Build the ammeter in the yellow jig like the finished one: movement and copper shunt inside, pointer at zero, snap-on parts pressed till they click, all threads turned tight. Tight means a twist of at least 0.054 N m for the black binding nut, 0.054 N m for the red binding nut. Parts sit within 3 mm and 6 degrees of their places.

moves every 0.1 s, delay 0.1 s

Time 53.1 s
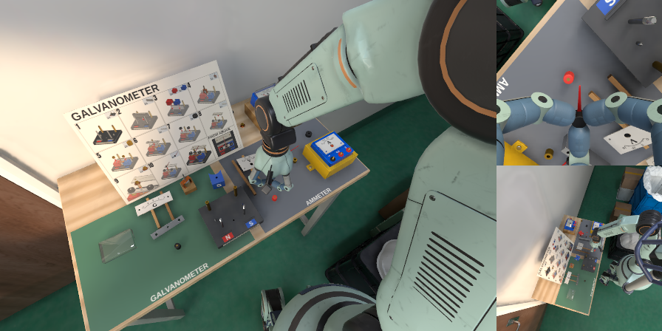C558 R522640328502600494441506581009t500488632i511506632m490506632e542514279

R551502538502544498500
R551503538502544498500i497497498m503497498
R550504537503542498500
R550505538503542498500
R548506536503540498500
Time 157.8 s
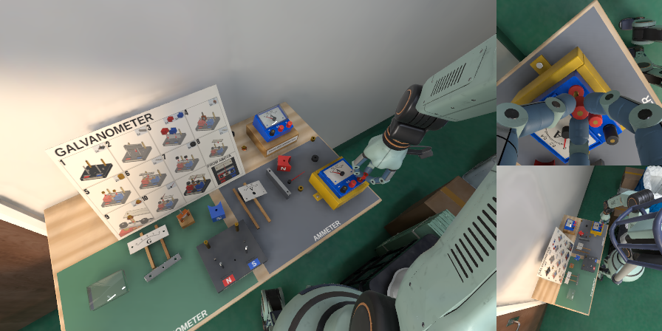C558 R584640330500600500441500419011t500488646i512507647m488507646e563513278

R500504502
R500507503
R500508503
R500507501
hold
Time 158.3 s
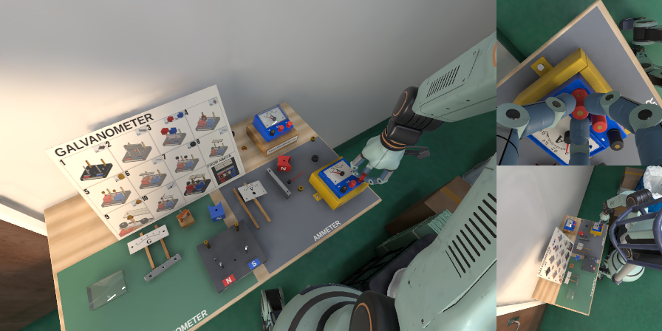C558 R584643331500600500441500419011t500488647i511507647m488507646e563514280

hold
hold
R500502500
R500503500
R499503500
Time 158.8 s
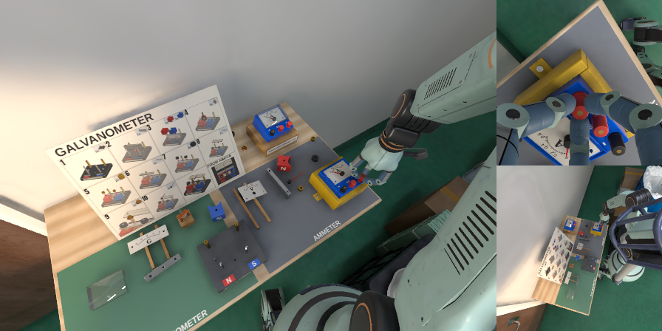C558 R584644331500600500441500419011t500488647i511507647m488507646e564515281

R499503499500504500500
R500502499500525500500
R500501499500547500500
R500501499500558500500
R500501499500560500500
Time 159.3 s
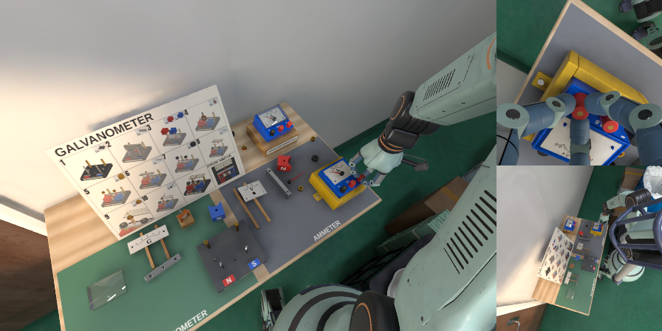C558 R584645331500600500407500464011t500488647i511507647m488508646e564515281

R500501500499561500500
R500501500499561500500
R500501500500560500500t500508496i488493493m511493494
R500501500500560500500
R500501500500561500500
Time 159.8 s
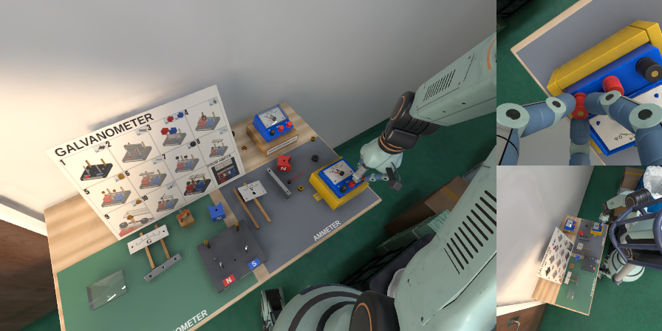C558 R584645331500600500420500560011t500488647i512507647m488507646e564515281

R500501500500561500500
R500501500500561500500
R500501500499561500500
R500501500499561500500
R500501500500561500500
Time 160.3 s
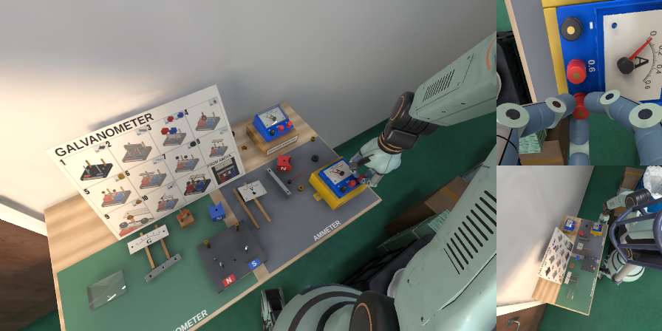C558 R584645331500600500530500595011t500488647i512507647m488507646e564515281

R500501500500561500500
R501501500500560500500
R501501500500560500500i487495493
R501501500500560500500
R500501500500561500500
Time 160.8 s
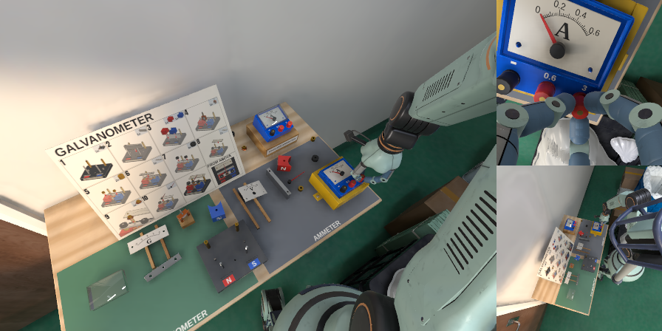C558 R584645331500600500599500514011t500487647i512506647m488507646e564515281

R500501500500561500500
R501501500499560500500
R501501500499561500500
R500501500500560500500
R500501499500561499500
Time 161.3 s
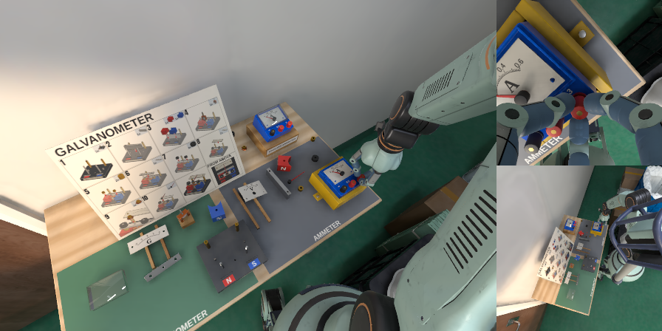C558 R584645331500600500556500417011t500487647i511507646m488507646e564515281

R501501499500561499500
R501501500500557500500t500507497i491496496m508496496
R500500500500536500500t500502499i497499499m503499499
R500500499499513500500t500499500i501500500m499500500
R500501499t500497500i503501500m498501500
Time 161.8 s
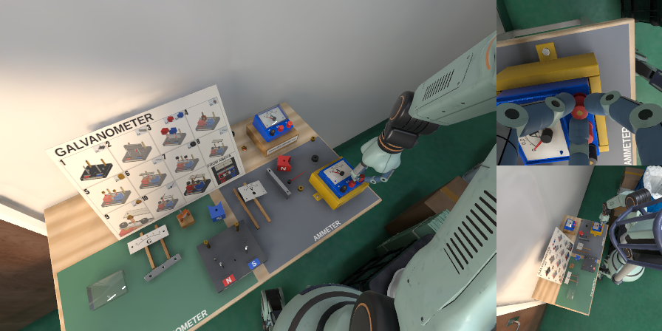C558 R584645331500600500483500401012t500487647i512507647m487507647e564515281

Rt500495500i504503500m496502500
hold
Ri502502500m497502500
R500500500m497503500
Rm497503501
Rm497503501
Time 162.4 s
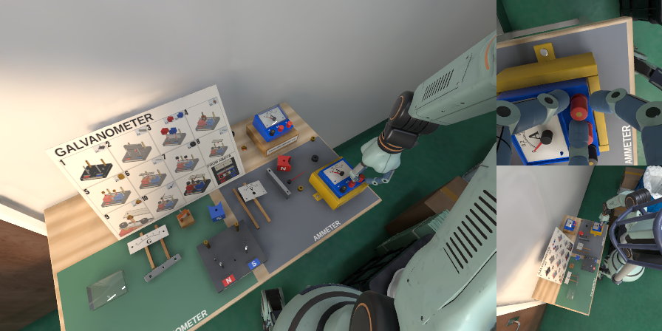C558 R584645331500600500483500402021t500481647i516510647m484509646e564515281

R500500500500497500500m497502501
R500497500500477500500m496502501
R499494499500456500500m497503501
R499494499501446500500
R500496500501445501500m501500500
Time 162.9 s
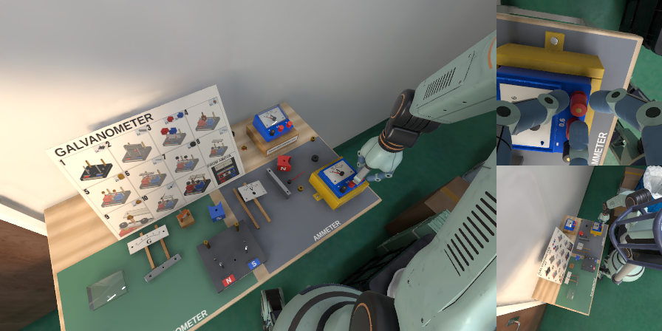C558 R584644331500600500526500403023t500481647i516510647m481511647e563515281

R501498500500444501500m502498500
R501499500500445500500t500500499i501500500m502498500
R500499500500444500500
R499499500500444500500
R500500500500444500500
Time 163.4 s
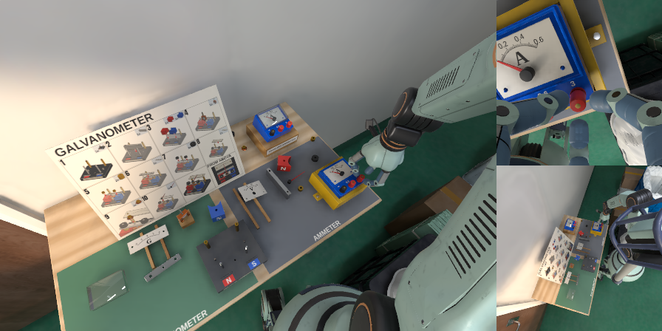C558 R584642331500600500596500473022t500481646i516510647m483509647e563514279

R500500500500444500500
R500500500500444500500
R500499500500444500500
R500499500500444500500
R500500500500444501500
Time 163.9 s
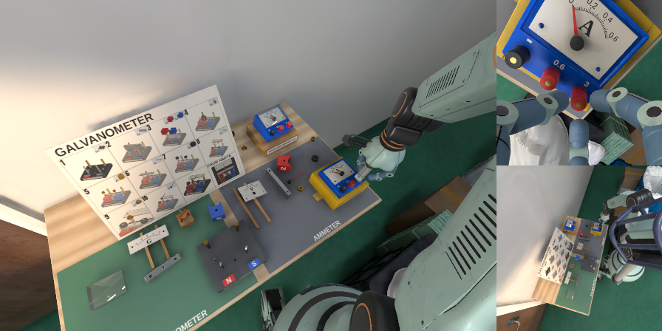C558 R584642331500600500571499570022t500481646i517510647m483509647e563514279

R500501500500444501500
R500500500500444500500
R500500500500445500500
R500500500500444500500
R500501500500444500500
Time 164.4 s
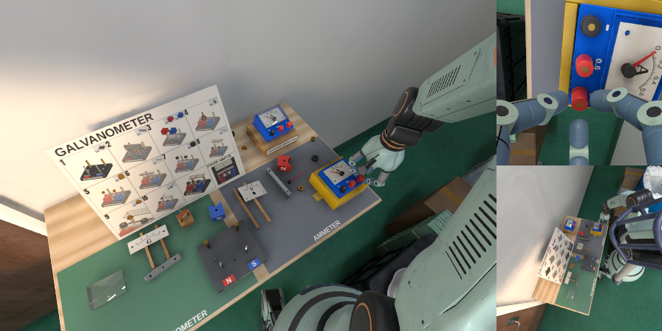C558 R584642331500600500476500597022t500481646i517510647m483509647e563514279

R500501500500444500500
R500501500500445500500
R500501500500444500500
R500501500500445500500
R500501500500444500500
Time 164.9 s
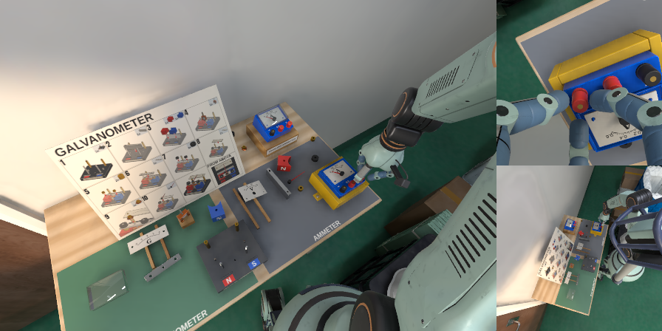C558 R584643331500600500404500528022t500481646i517510647m483509647e563514280

R500501500500444500500
R500502500500444500500
R500503500500445500500
R500503500500448500500t500504500i496497500m504498500
R500503500500467500500
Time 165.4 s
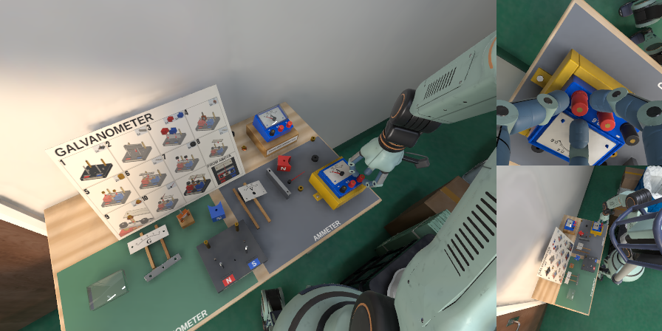C558 R584644331500600499427500432022t500481646i516510647m483509647e563515280

R500503500501488500500t500504500i496498500m505498500
Rt500501500i498499499m502499499
Rt500503498i495497497m506497497
Rt500506497i491495495m509495495
Rt500504498i494497497m506497497
R500500500499504500500t500504498i494497497m507496496
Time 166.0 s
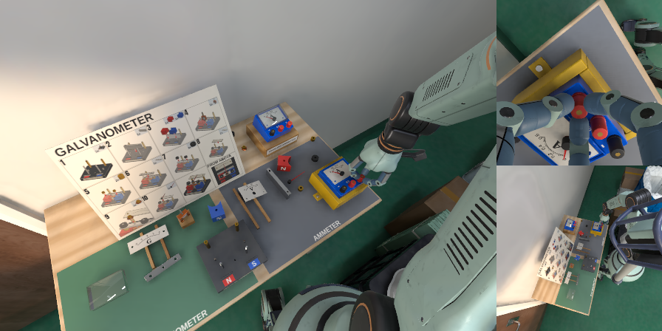C558 R584645331500600500442500419011t500486645i512506645m488507646e564515281

R500500500499525500500m507496497
R500500500500547500500
R500500500500558500500i493497497
R500500500500560500500t500505498i492497496m508495496
R501500500500560500500t500506498i491496496m509494495
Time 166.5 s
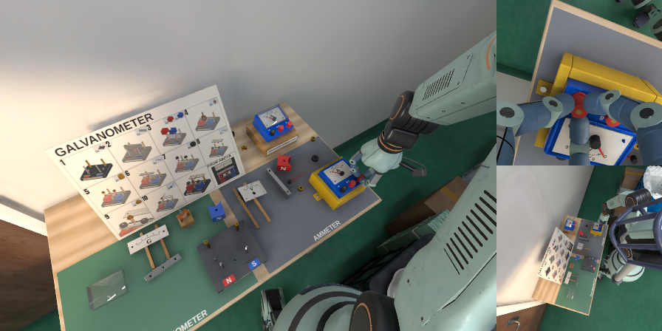C558 R584645331500600500403500476011t500486645i512506646m488507646e564515281

R501500500500559500500i490496495
R500500500500560500500
R500500500500560500500t500506497
R500501500500560500500
R500501500500561500500
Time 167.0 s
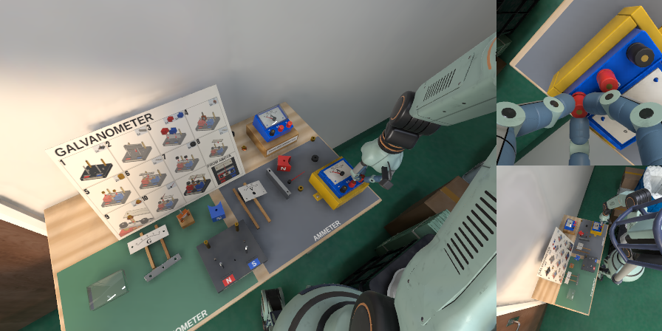C558 R584645331500600500435500576010t500487646i512506646m488507646e564515281

R500500500499561500500
R500500500499560500500
R500501500500559500500
R500501500500560500500
R500500500500560500500
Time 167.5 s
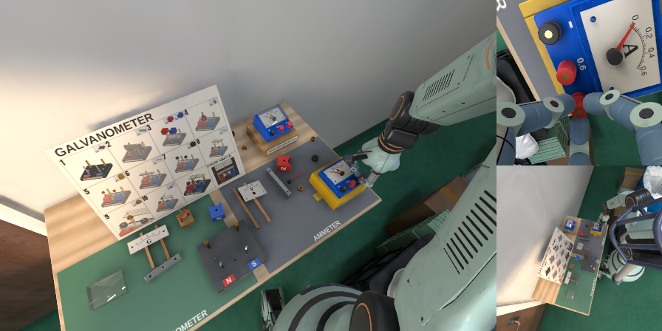C558 R584645331500600500540500592010t500487645i512506646m488507646e564515281

R500500500500560500500
R500501500500560500500
R500501500500561500500
R500500500500560499500
R500500499500559499500i489497495m510494494
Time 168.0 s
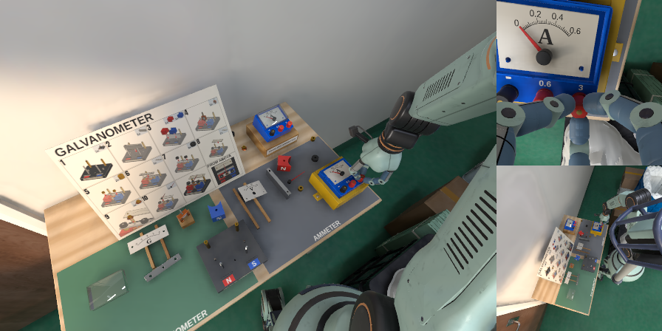C558 R584645331500600500600500503010t500487645i512506646m488507646e564515281

R500501499500560500500
R500501500500560500500
R500500500500560500500
R500501500500560500500
R500501500500561500500
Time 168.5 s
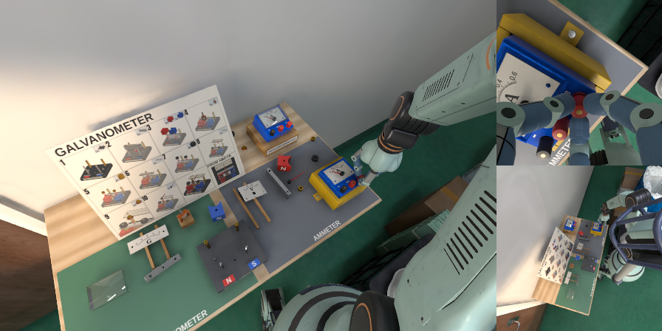C558 R584645331500600500546500411010t500487645i511506646m489507646e564515281

R500500500500556500500t500504498i492497496m507495496
R500500500500535500500t500501500i497499499m502498499
R500500500500513500500t500499500i501501500m499501500
Rt500497500i503502500m498502500
hold
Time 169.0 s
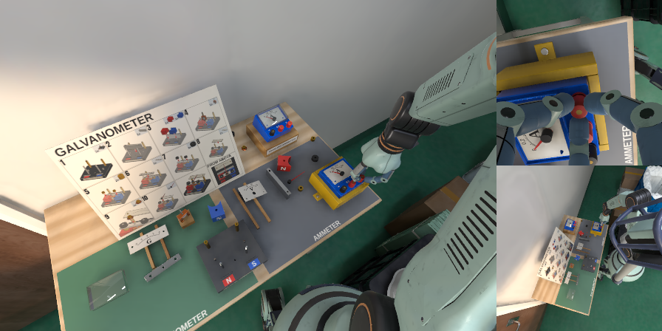C558 R584645331500600500483500402013t500486646i512507646m487508646e564515281

hold
R500500500500495500500t500499500m498501500
R500498500500475500500t500498500i501501500
R500496500500453500500
R500496500500442500500
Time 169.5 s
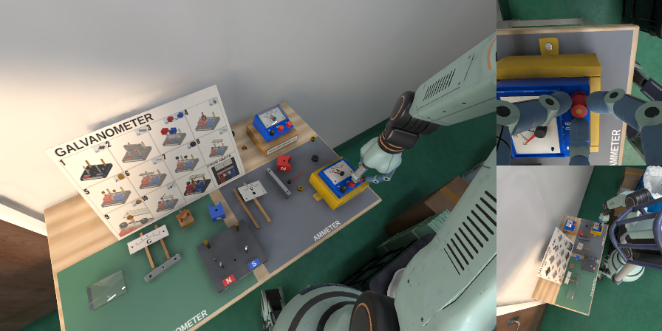C558 R584644331500600500508500400018t500483646i515508646m485509646e564515281

R500497501500440500500t500499501i501501501
R500498501500440500500i501501501m499500501
R500499500500440500500
R500499500500440500500
R500499500500441500500
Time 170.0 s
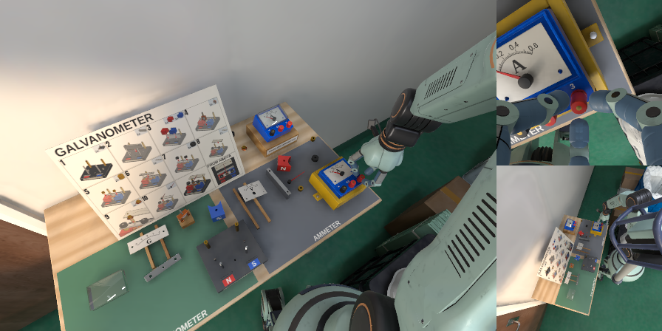C558 R584643331500600500593500464021t500481647i516509646m484509647e563514280

R500499500500441500500
R500500500500440501500
R500500500500440501500i501500500
R501500500500440500500
R500500500500440500500
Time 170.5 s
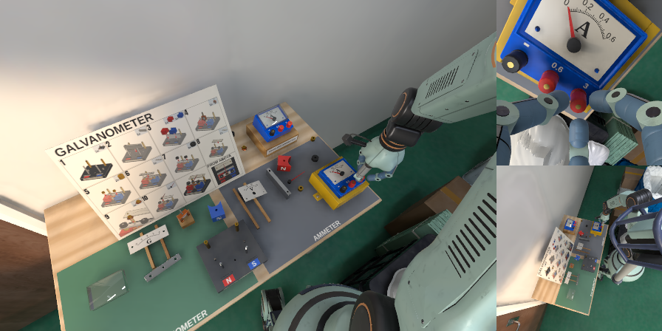C558 R584643331500600500573500568022t500481647i516509647m484509647e563514280

R500500500500440500500
R500500500500439500500
R500500500500440500500
R500500500500440500500
R500501500500439500500
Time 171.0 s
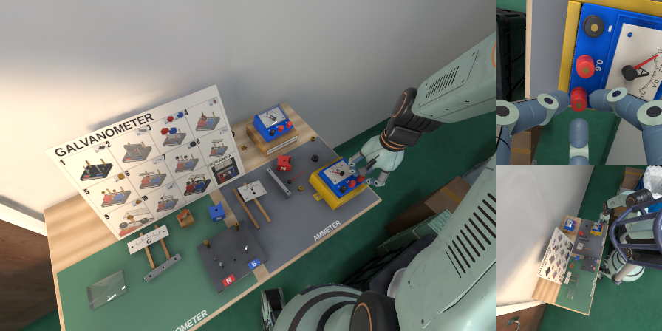C558 R584643331500600500470500596022t500481647i517509647m484509647e563514280

R500501500500441500500
R500501500500441500500
R500501500500440500500
R500501500500440500500
R500501500500440500500
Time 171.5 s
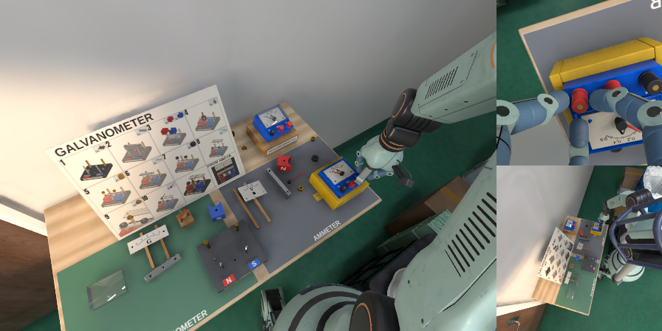C558 R584643331500600500400500504022t500481647i517509647m484509647e563515280

R500502500500440500500
R500503500500440500500
R500504500500444500500t500505500i496498500m505497500
R500504500500465500500
Rt500505500i496498500m505497500
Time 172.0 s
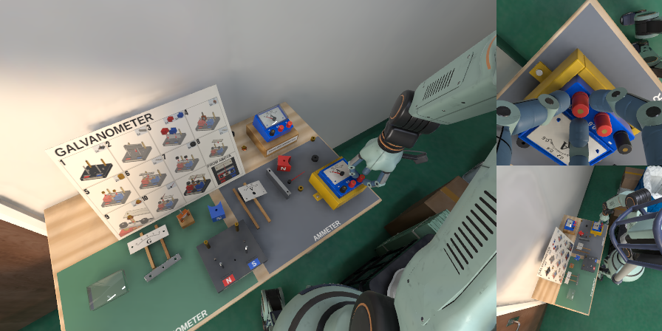C558 R584645331500600500438500422018t500484647i516509647m485508647e564515281

R500501499500498500500t500501499i498499499m502499498
Rt500503498i495497497m506497496
Rt500505497i493496496m508496495
hold
R500500500500504500500
R500500500500525500500
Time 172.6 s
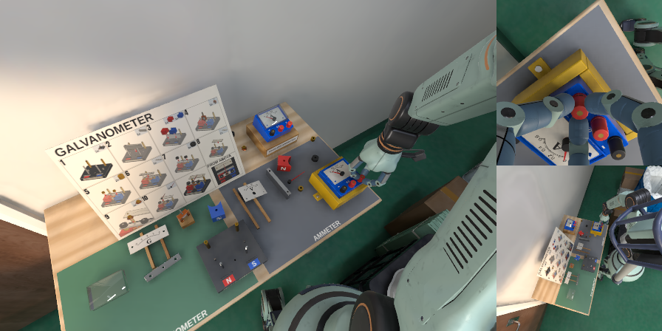C558 R584645331500600500441500419012t500487646i512507646m488507646e564515281

R500500500500548500500
R500500500500558500500t500505498m507496497
R500500500500560500500t500506497i492497496m508495496
R500500500500560500500t500507497i491496496m509494496
R500500500500561500500i491496495m509494495
